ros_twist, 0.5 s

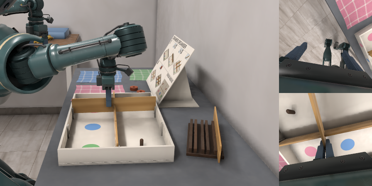R 395 -191 872, 1 -1 -100, -65 -76 0, 5. L 344 234 1025, 0 0 -100, 0 -100 0, 110. Base. Camera -395 -1098 1321, 69 65 -32, 69 -72 2

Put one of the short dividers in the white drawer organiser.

right_twist: {linear: {x: 0.000, y: 0.000, z: -0.049}, angular: {x: 0.00, y: 0.00, z: 0.00}}
right_gripper: {position: 0.000}
left_twist: {linear: {x: 0.000, y: 0.000, z: 0.000}, angular: {x: 0.00, y: 0.00, z: 0.00}}
left_gripper: {position: 0.110}
cmd_vel: {linear: {x: 0.000, y: 0.000}, angular: {z: 0.000}}
